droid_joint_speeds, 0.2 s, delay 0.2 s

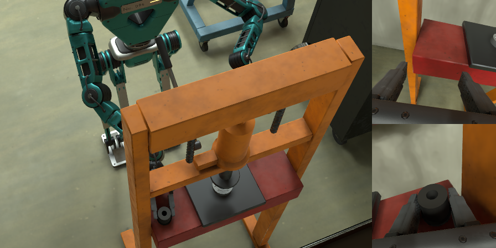R joints 59 8 -58 42 -20 -39 -101, 774 -176 25, 93 -20 -31, -21 -98 0, 48. L joints 26 50 -33 117 15 -61 -131, 555 270 71, 87 0 -50, 0 -100 0, 86. Torso joints 220. Camera 1403 -442 1803, -45 23 -86, 38 92 4

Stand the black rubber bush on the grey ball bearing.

[0.02, 0.13, 0.04, 0.38, 0.23, -0.24, -0.26, 0.59, 0.00, 0.00, 0.00, -0.01, 0.00, 0.00, 0.00, 0.08, 0.000]
